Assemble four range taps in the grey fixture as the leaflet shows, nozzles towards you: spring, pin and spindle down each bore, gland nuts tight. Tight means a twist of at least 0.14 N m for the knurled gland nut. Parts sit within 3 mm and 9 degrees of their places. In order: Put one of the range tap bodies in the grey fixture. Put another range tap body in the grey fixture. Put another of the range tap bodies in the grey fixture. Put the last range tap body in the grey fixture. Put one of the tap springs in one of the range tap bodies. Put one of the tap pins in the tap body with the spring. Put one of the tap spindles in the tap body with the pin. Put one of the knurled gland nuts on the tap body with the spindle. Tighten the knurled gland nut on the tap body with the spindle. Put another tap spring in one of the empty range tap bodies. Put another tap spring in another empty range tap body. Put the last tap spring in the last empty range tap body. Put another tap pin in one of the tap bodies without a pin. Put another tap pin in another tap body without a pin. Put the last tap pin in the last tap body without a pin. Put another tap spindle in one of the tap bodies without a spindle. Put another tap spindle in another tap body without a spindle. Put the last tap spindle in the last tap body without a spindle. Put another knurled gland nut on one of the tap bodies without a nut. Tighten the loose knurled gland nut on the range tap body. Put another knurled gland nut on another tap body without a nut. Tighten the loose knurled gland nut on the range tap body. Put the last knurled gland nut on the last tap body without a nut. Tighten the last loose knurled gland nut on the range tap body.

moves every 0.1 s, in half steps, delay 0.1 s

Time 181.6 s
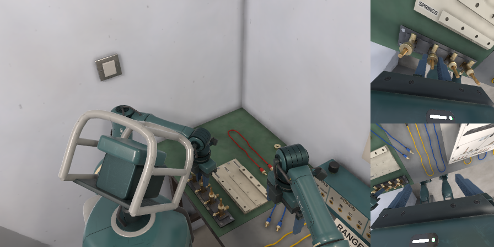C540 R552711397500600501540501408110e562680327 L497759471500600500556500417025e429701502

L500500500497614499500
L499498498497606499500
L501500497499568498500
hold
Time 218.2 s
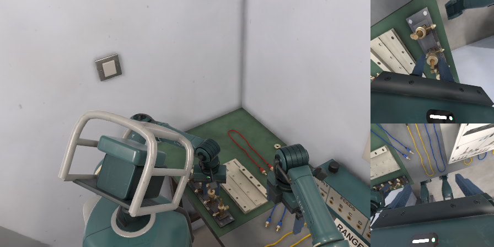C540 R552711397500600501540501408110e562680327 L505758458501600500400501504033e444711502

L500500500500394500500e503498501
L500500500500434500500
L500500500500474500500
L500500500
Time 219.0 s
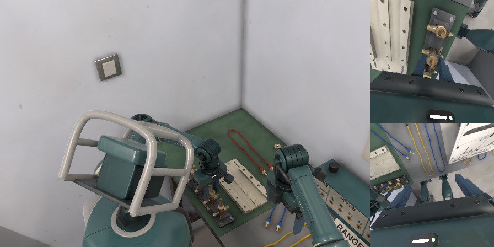C540 R552711397500600501540501408110e562680327 L505758458502600500413502450026e444712501

L500500500501608502500
L500500500501612502500
L500500500500614500500
L500500500501614502500
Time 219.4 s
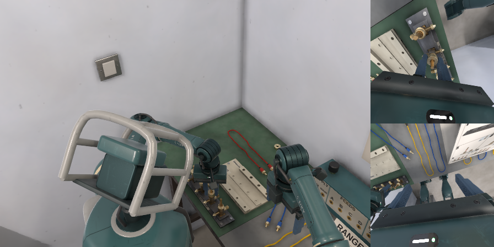C540 R552711397500600501540501408110e562680327 L505758458501600500403501525025e444711502

L500500500503612501500
L500500500503612501500
L501500502501612502500
L501500502501614502500
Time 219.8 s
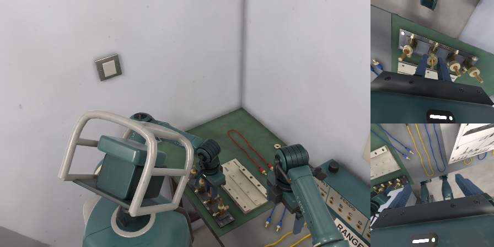C540 R552711397500600501540501408110e562680327 L505759457500600501452500587025e444711502

L501500502501614502500e499490503
L501500502502614499500
L501500502502612499500
L501500502503612501500
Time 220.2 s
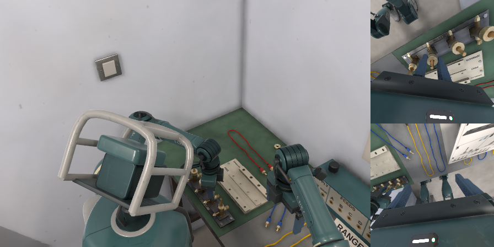C540 R552711397500600501540501408110e562680327 L505759457500600501531499595025e444709502

L501500502503612501500
L501500502503612501500
L501500502503614501500
L501500502503614501500
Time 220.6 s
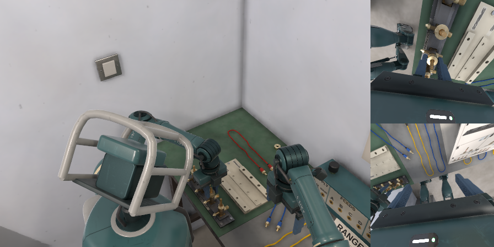C540 R552711397500600501540501408110e562680327 L504759457500600501590500543025e444709502

L501500502502612499500e498492501
L501500502502612499500
L501500502502614499500
L501500502503614501500
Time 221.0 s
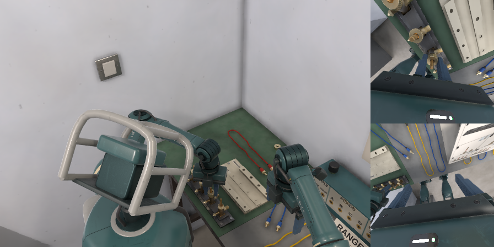C540 R552711397500600501540501408110e562680327 L504759458501600502593500463025e444707502

L501500502501612502500
L502500499501612502500
L500500500500612500500e503488501
L500500500500614500500
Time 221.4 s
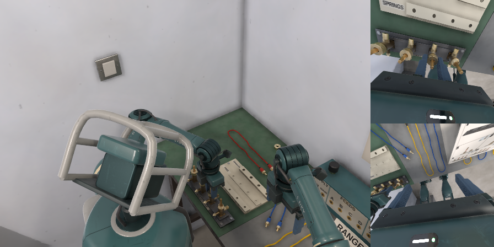C540 R552711397500600501540501408110e562680327 L505759458501600502537501407025e445707502

L500500500501614502500
L500500500503606501500
L500500500502568499500
hold
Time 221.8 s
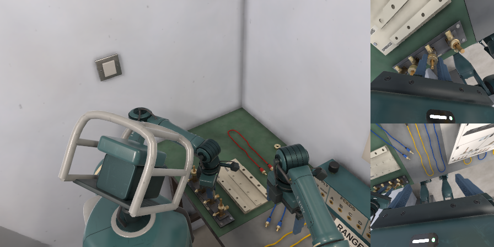C540 R552711397500600501540501408110e562680327 L505759458502600501462501408025e445705503

hold
hold
L500500500500454500514
L500500500500410500508
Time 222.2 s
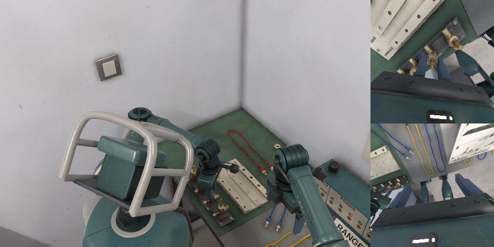C540 R552711397500600501540501408110e562680327 L505759458502600501460501408025e444705503

L500500500500390500500
L500500500499388498500
L500500500499386498500
L500500500499386498500
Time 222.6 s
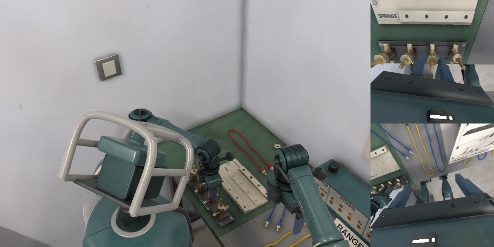C540 R552711397500600501540501408110e562680327 L504759458502600502537501407033e445707503

L500500500499388498500e500496500
L500502500499388498500
L500500500499386498500
L500500500499386498500
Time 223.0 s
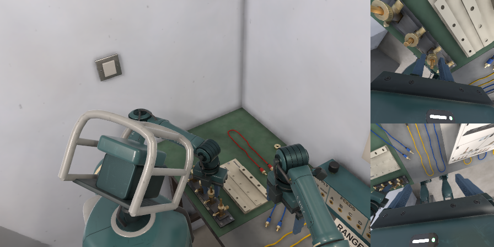C540 R552711397500600501540501408110e562680327 L504759458501600502593500464033e444707503

L500500500499386498500
L500500500499388498500
L500500500499388498500
L500500500499388498500
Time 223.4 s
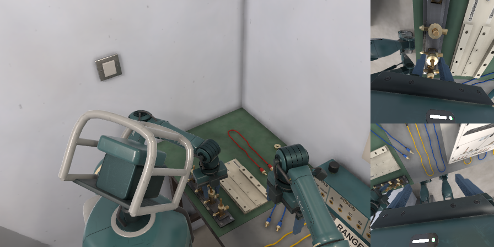C540 R552711397500600501540501408110e562680327 L504759457500600502590499543033e444708502

L500500500499386498500
L500500500499386498500
L500500500499388498500e500498500
L500500500499388498500
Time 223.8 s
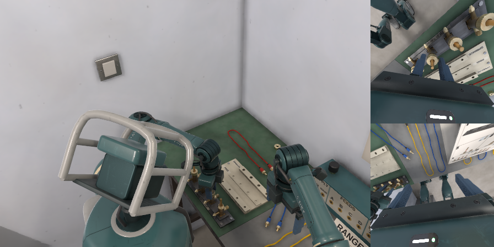C540 R552711397500600501540501408110e562680327 L505759457500600501529499596033e444710502

L500500500499388498500
L500500500499386498500
L500500500499386498500
L502500499499388498500
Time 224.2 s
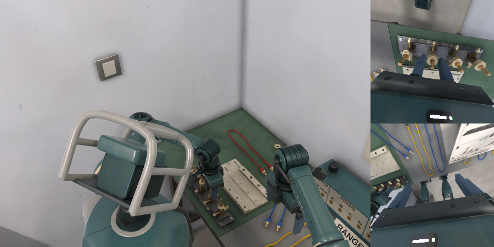C540 R552711397500600501540501408110e562680327 L505759458500600501450500587033e444710502

L502500499497388499500
L500500500497386499500
L498500501499386498500e500498500
L500500500500388500500
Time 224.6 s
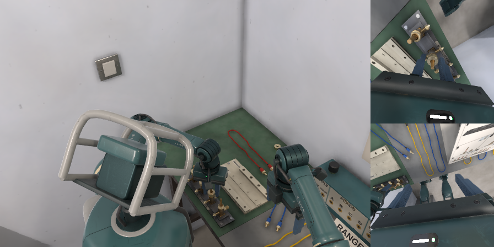C540 R552711397500600501540501408110e562680327 L505759458501600500403501523033e444712501

L500500500500388500500
L500502500499396498500
L500500500499432498500
hold
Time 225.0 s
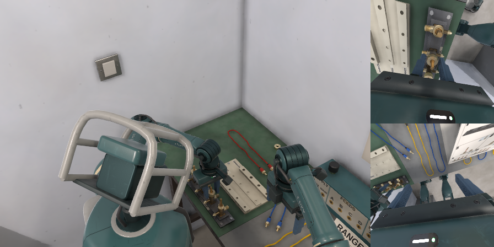C540 R552711397500600501540501408110e562680327 L505759458502600501414502450033e444712501

hold
L500500500500500500500
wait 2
L500500500501546502481
L500502500501590502500
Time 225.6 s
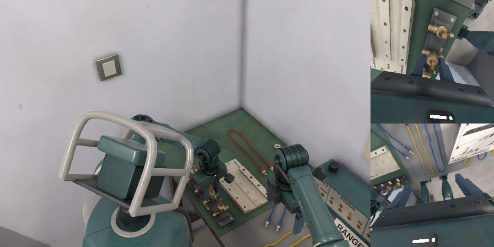C540 R552711397500600501540501408110e562680327 L505759458502600500415502448033e444712501

L500502500501612502500
L500500500501612502500
L501500502501614502500
L499500503501614502500
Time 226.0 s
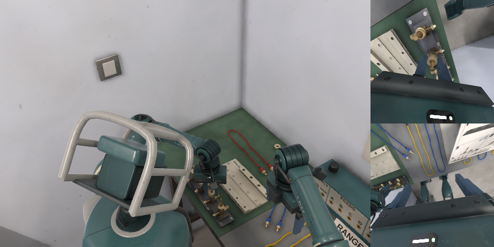C540 R552711397500600501540501408110e562680327 L505759457501600500403500524025e444712501

L499500503502612499500e497486502
L501500502502612499500
L501500502503614501500
L501500502503614501500
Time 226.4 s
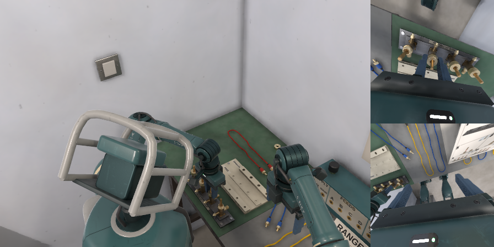C540 R552711397500600501540501408110e562680327 L505759457500600500451500587025e444710502

L501500502503614501500
L501502502503612501500
L501502502503612501500
L501502502503612501500
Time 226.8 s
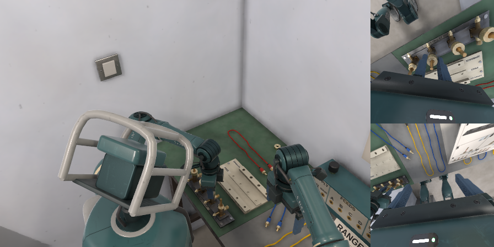C540 R552711397500600501540501408110e562680327 L505759457500600501530499595025e444709502

L501502502503614501500
L501502502502614499500e498492501
L501502502502614499500
L501502502502612499500
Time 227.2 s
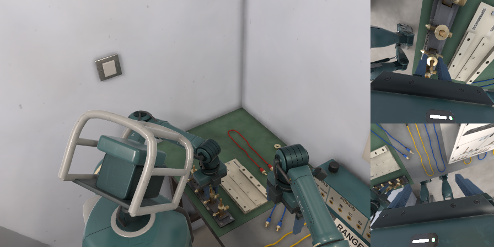C540 R552711397500600501540501408110e562680327 L504759457500600501590499543025e444709502

L503502501503612501500
L503502501503612501500
L503502501500614500500
L503502501500614500500e499488503
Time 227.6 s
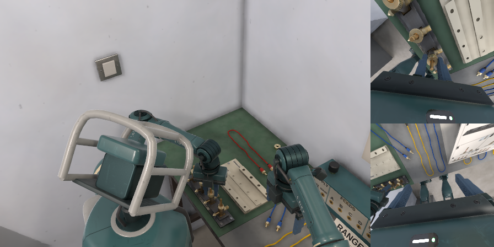C540 R552711397500600501540501408110e562680327 L504759458500600502593501464025e445708502

L503500501500612500500
L502500499502614499500
L500500500502612499500
L500500500500614500500
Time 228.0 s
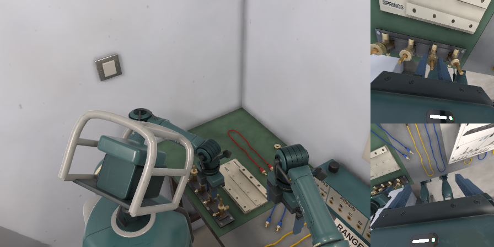C540 R552711397500600501540501408110e562680327 L505759458502600502537501407025e445706503

L500502500501614502500
L500502500501606502500
L500500500501568502500
L500500500500526500500
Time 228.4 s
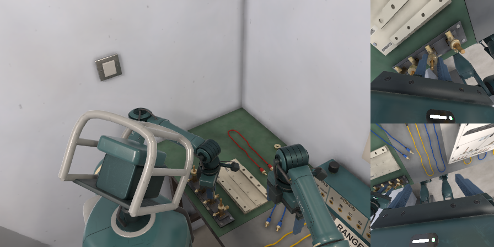C540 R552711397500600501540501408110e562680327 L505759458502600501462501407025e445706503

hold
hold
hold
L500500500500454500514
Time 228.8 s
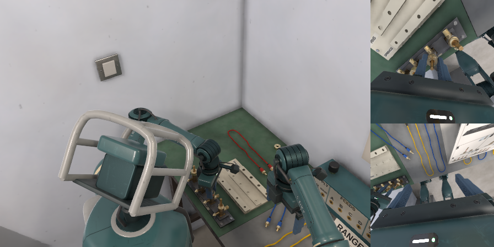C540 R552711397500600501540501408110e562680327 L505759458502600501458501409025e445706503

L498500501500408500508
L500500500499388498500
L500500500499388498500e498496501
L500500500499388498500
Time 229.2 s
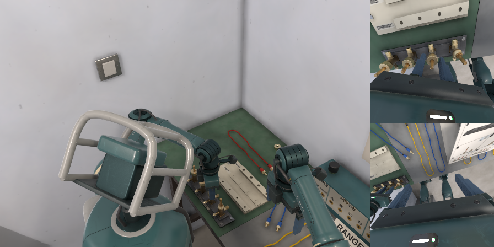C540 R552711397500600501540501408110e562680327 L505759458502600501519501402033e444707503

L500500500499388498500
L500502500499386498500
L500500500499386498500
L500500500499386498500
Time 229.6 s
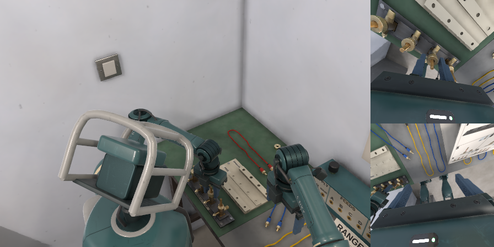C540 R552711397500600501540501408110e562680327 L504759458501600502584500446033e444707503

L500500500499388498500
L500500500499388498500
L500500500499388498500
L500500500499386498500
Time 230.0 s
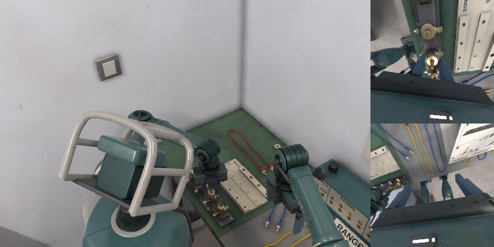C540 R552711397500600501540501408110e562680327 L504759458501600502597499525033e444708502

L500500500499386498500e500500500
L500500500497386499500
L500500500497388499500
L500500500499388498500
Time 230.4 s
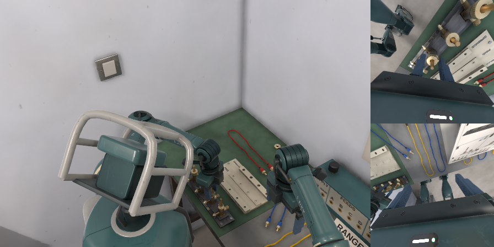C540 R552711397500600501540501408110e562680327 L505759457500600501548499588033e444709502

L500500500500388500500
L500500500499388498500
L500500500499386498500
L500500500499386498500e500500500
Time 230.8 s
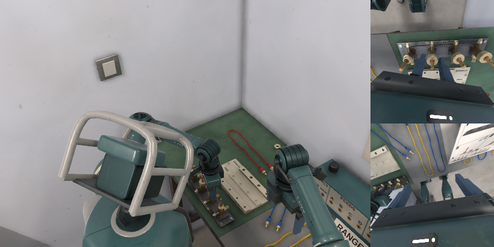C540 R552711397500600501540501408110e562680327 L505759457500600500469500595033e444710502

L500500500500388500500
L500500500500388500500
L500500500499388498500
L500500500499386498500
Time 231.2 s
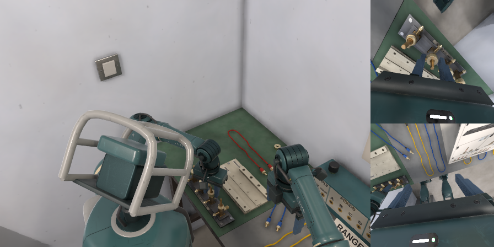C540 R552711397500600501540501408110e562680327 L505759458500600500409500542033e444711502

L500500500499386498500
L500500500499388498500
L500500500499396498500e500500500
L500500500500432500500
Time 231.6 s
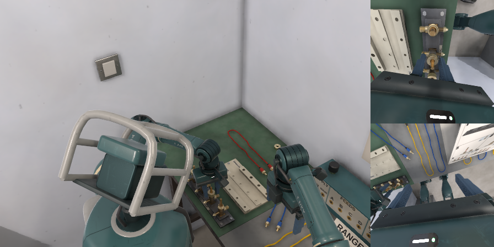C540 R552711397500600501540501408110e562680327 L505759458502600500407502463033e444713501

hold
hold
hold
L500500500500546500481
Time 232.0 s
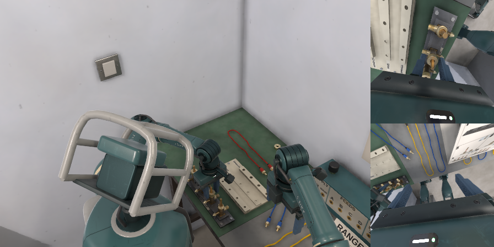C540 R552711397500600501540501408110e562680327 L505759458501600501416502445033e444712501

L500500500500590500500
L500500500501612502500
L500500500501612502500
L500500500501614502500
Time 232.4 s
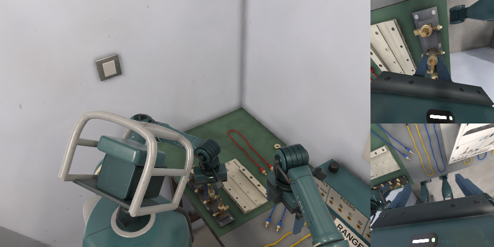C540 R552711397500600501540501408110e562680327 L505759458501600500400501504025e444712501

L500500500501614502500
L500500500501614502500
L499500503501612502500e499488503
L499500503503614501500
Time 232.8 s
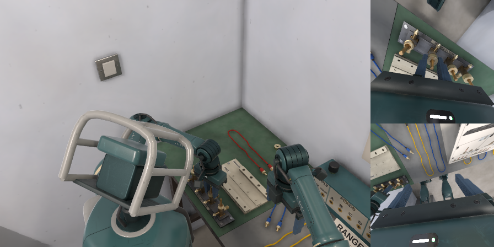C540 R552711397500600501540501408110e562680327 L505759457500600500435500576025e444711502

L499500503503612501500
L499500503503614501500
L499500503503614501500
L499500503503614501500
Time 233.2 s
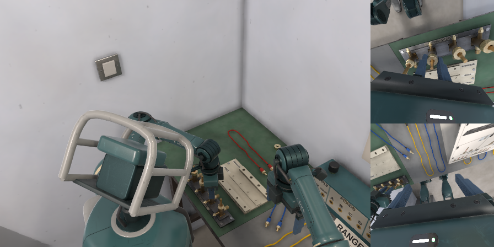C540 R552711397500600501540501408110e562680327 L505759457500600500511500599025e444709502

L499500503504612502500
L499500503504612502500
L501500502503612501500e504488502
L501500502503614501500
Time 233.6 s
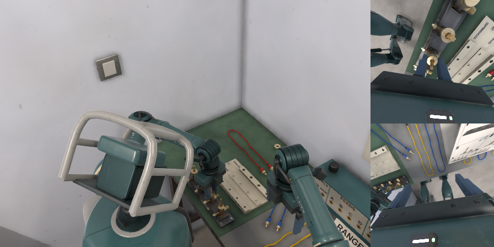C540 R552711397500600501540501408110e562680327 L504759457500600501579500561025e444709502

L502500503503614501500
L502500503502614499500
L501500502502614499500
L501500502502612499500
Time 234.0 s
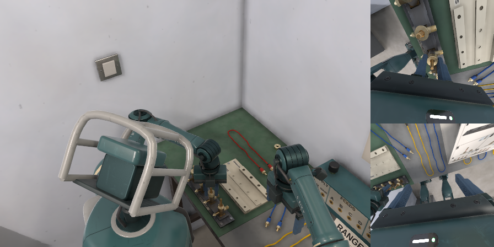C540 R552711397500600501540501408110e562680327 L504759458500600501598500483025e444707502

L501500502503612501500
L501500502503614501500
L501500502503612501500
L501500502501612502500
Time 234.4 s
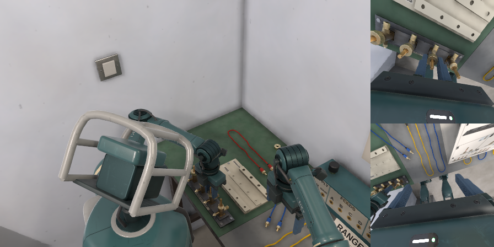C540 R552711397500600501540501408110e562680327 L504759458501600502555501417025e444707503

L501500502501614502500
L500500500503614501500e501490502
L500500500502606499500
L501500502500568500500
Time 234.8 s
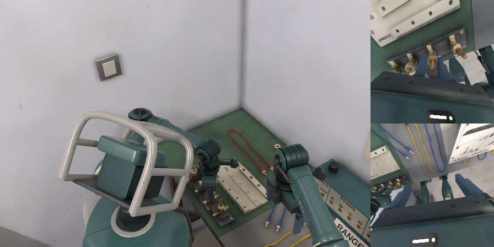C540 R552711397500600501540501408110e562680327 L505759458502600501477501403025e444706503

L501500502501526502500
hold
L500500500502500499500
hold
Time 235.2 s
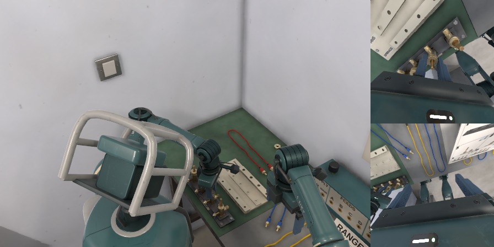C540 R552711397500600501540501408110e562680327 L505759458501600500458501409025e445705503

hold
hold
L501500502500454500514
L501500502500408500508
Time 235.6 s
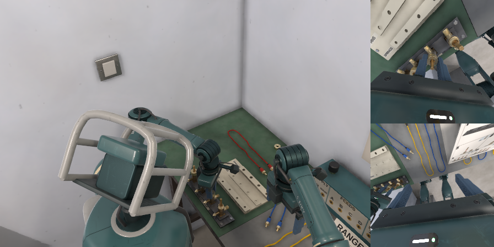C540 R552711397500600501540501408110e562680327 L505759458502600501460501408025e444705503

L500500500499390498500
L499500498499388498500
L498500501499388498500
L500500500499386498500
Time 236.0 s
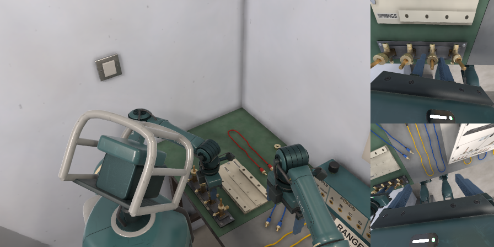C540 R552711397500600501540501408110e562680327 L504759458502600501538501407033e444706503

L500500500499386498500e502500499
L500500500499388498500
L500500500499386498500
L500500500497388499500
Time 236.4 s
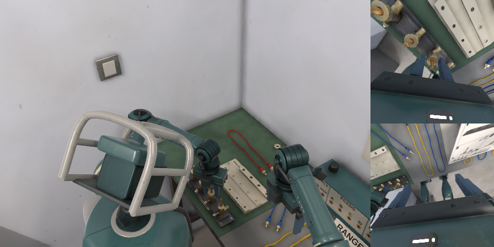C540 R552711397500600501540501408110e562680327 L504759458501600502593499464033e444707502

L502500499497388499500
L500500500500386500500
L500500500500386500500
L500500500499386498500e500498500
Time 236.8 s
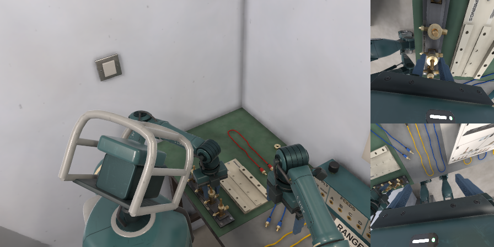C540 R552711397500600501540501408110e562680327 L504759458500600502590499544033e444709502

L500500500499386498500
L500500500499388498500
L500500500499388498500
L500500500499388498500
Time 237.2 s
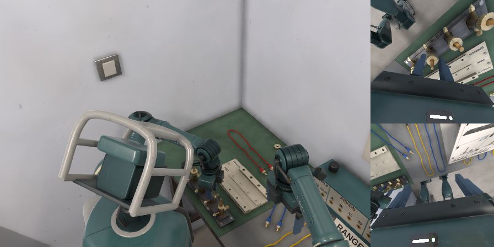C540 R552711397500600501540501408110e562680327 L505759458500600501530499596033e444709502

L500500500499386498500
L500500500499388498500
L499500498500388500500
L499500498500386500500e504500500
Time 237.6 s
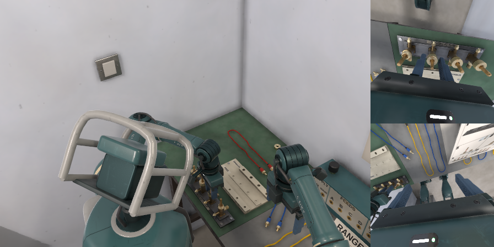C540 R552711397500600501540501408110e562680327 L505759458501600500451500587033e444710502

L500500500499386498500
L500500500499386498500
L500500500499386498500
L500500500499388498500
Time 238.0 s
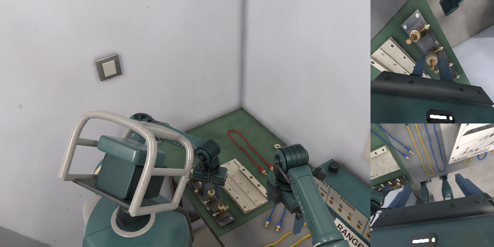C540 R552711397500600501540501408110e562680327 L505759458501600500403501523033e444711502

L500500500499388498500
L500500500499394498500
L500500500500432500500
hold
